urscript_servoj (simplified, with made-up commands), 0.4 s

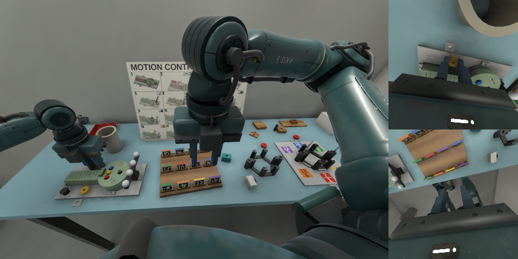R joints 106 37 -76 131 -64 99 -66, 274 -107 177, 0 0 -100, -28 -96 0, 33. L joints 85 45 -86 101 87 -91 40, 468 200 29, 0 0 -100, -27 -96 0, 21. Torso joints 258. Base. Head -19 40. Camera 110 -27 415, 72 -25 -64, -32 -95 0
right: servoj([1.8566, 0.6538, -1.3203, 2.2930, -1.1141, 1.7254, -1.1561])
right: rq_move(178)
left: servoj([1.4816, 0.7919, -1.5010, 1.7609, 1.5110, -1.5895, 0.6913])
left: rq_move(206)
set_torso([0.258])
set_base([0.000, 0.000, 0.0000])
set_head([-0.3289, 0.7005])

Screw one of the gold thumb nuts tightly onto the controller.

left: servoj([1.5093, 0.7916, -1.4808, 1.7622, 1.5377, -1.6252, 0.6930])
left: rq_move(225)
